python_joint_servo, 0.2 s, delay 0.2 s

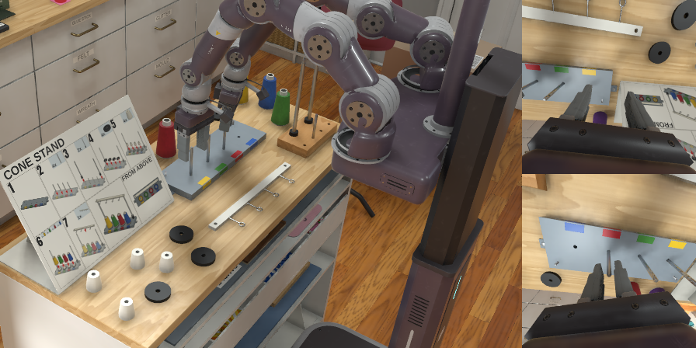R joints -21 73 -14 90 0 26 1, 527 -9 84, 9 3 -100, -34 94 0, 22. L joints 3 44 18 91 -1 27 -7, 487 210 131, 1 1 -100, 10 100 1, 60. Torso joints 876. Base. Camera -371 1495 1188, 37 -72 -59, -85 -51 9
right.servo_j([-0.368, 1.269, -0.248, 1.571, 0.000, 0.451, 0.026])
right.gripper.move(0.022)
left.servo_j([0.045, 0.765, 0.307, 1.585, -0.015, 0.476, -0.127])
left.gripper.move(0.060)
torso.move(0.876)
base.move(0.000, 0.000, 0.000)

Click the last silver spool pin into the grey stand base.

right.servo_j([-0.372, 1.119, -0.234, 1.724, -0.001, 0.435, 0.031])
